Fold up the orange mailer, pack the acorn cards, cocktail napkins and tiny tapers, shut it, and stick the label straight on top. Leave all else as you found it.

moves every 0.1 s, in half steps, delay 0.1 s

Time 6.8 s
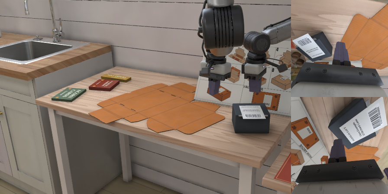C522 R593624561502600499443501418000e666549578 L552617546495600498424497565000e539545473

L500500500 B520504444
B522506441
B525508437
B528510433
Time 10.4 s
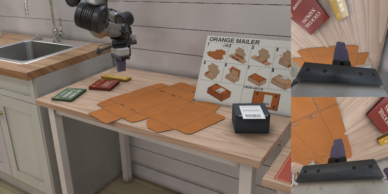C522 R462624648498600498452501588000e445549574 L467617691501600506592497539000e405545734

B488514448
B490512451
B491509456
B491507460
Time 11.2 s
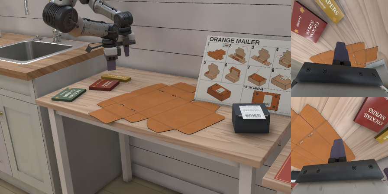C522 R451624654498600499478501598000e414549587 L468617694502600506599497512000e420545752

B498502482
B499501486
B500500491
hold
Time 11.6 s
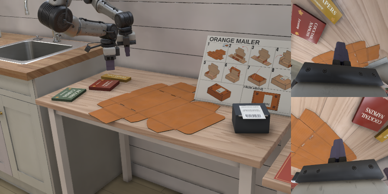C522 R450624654498600499482501598000e411549589 L469617693502600505600497508000e423545754

hold
hold
hold
Le493500494
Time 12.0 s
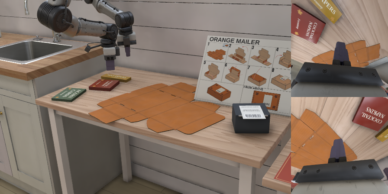C522 R449624654498600499483501599000e410549589 L469617693502600505600497507000e424545754

Le475498480
Le457496465
Le451494457
Le465494466
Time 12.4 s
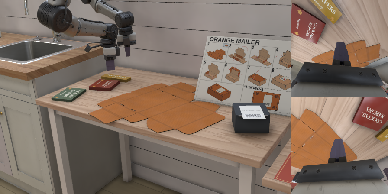C522 R449624654498600499483501599000e410549589 L469617693502600505600497507000e419544750

hold
hold
hold
hold
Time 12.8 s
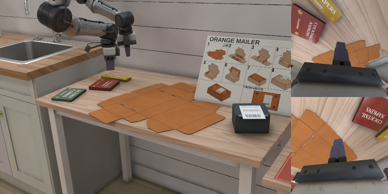C522 R449624654498600499483501599000e410549589 L469617693502600505600497507000e415544746

R488514475500490500500 L518510497500510500500
R473528448499480503500 L539522496500522500500
R463542422497474503500 L558532490502530499500
R461546416500470504500 L564536493503534501500
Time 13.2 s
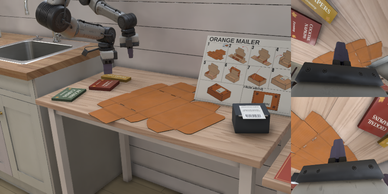C522 R446628647497600498474501597000e410548585 L474621692503600505600497497000e419546746

R458550413500468504500 L566536494503536501500
R457550412500468504500 L565536492500536500500
R455550412500468504500 L565536492500536500500
R456548414500468504500e521488443 L566538494503536501500
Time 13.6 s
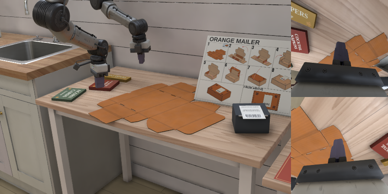C522 R437638629495600496453501588000e412545571 L488628691504600506596498472000e434552746

R465540426499472503500 L565536492503536501500
R474530444499478503500 L565536492500536500500
R482516470 L566536494500534500500
L566536494502534499500
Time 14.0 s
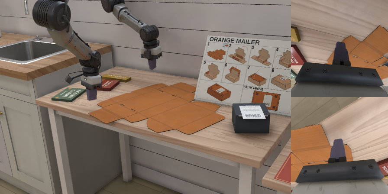C522 R430646614493600495437500578000e416543561 L503637689505600506583499445000e454556743

L565536492502536499500
L564536493503536501500
L555530494501530502500
L543522494500522500500
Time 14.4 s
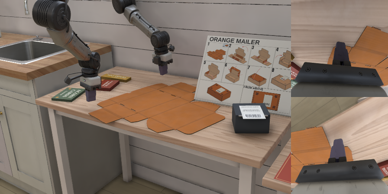C522 R430646614493600495437500578000e416543561 L515644687506600506569500428000e465556739

R500500500 L523512498500512500500
hold
hold
hold
R501516504 L497516499
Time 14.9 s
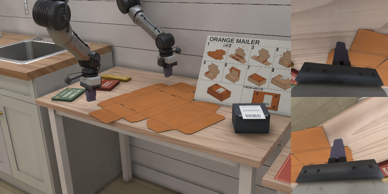C522 R430646614493600495437500578000e416543561 L519646687506600505563500423000e471556736

R504530505 L497530497500502500500
R505534507 L495534498
R507530506 L497530497
R505528509 L494526496
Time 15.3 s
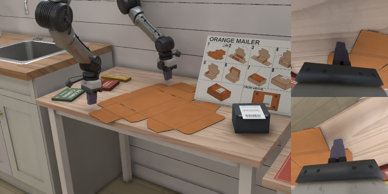C522 R430651615493600495437500578000e417545564 L519651686506600505563500422000e472557734

R507522506 L493522494
R509512507 L491514493
R512504508 L487506490
R513504512 L483504485
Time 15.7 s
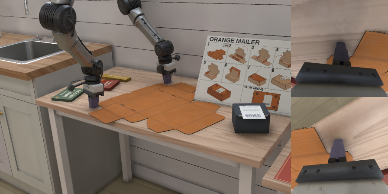C522 R432655616493600495437500578000e419547568 L518655686507600506563500422000e472557730

R518502514 L480502482
R519496516 L484496487
R513484512 L492486497
R513470510 L486472492
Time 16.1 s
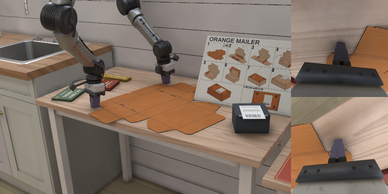C522 R433655617492600494437500578000e420548568 L516655684507600506563500422000e471558730

R515462511503500497500 L482464488e476498516
R522460517 L478460483497500503500
R527458520504500494500 L473460480
R531460524 L467464476496500506500
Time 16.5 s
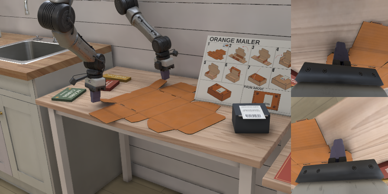C522 R434648618492600494437500578000e418546565 L515648683508600506563500422000e468557733

R537466529504500494500 L463468471
R540474532504500494500 L457476467496500506500
R543482535506500493500e518512508 L455484466496500506500
R543490535505500496500 L455492466496500506500
